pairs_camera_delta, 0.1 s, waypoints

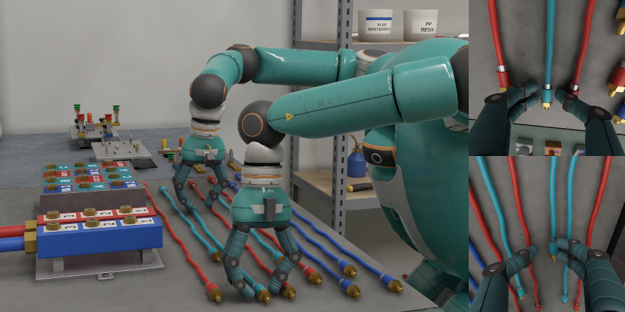R -75 93 1356, -10 94 32, -96 0 -29, 26, tips 0 -22 145, 12 21 146, -12 21 146. L 38 189 948, -1 100 5, 96 0 29, 25, tips 0 21 144, 12 -21 146, -12 -21 147. Base. Camera 395, 0 -98 -20

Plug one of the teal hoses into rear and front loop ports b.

R: position x=-3 y=+3 z=-2 rotation rx=+0.2 ry=-0.4 rz=-0.2 grip=+1 thumb thumb_x=+0 thumb_y=+0 thumb_z=+0 index index_x=+0 index_y=+0 index_z=+0 middle middle_x=+0 middle_y=+0 middle_z=+0 | L: position x=-1 y=+9 z=+2 rotation rx=-0.1 ry=+0.0 rz=+0.0 grip=+2 thumb thumb_x=+0 thumb_y=+1 thumb_z=+1 index index_x=+0 index_y=+0 index_z=+0 middle middle_x=+0 middle_y=+0 middle_z=+0 | base forward=+0 left=+0 turn_left=+0.0
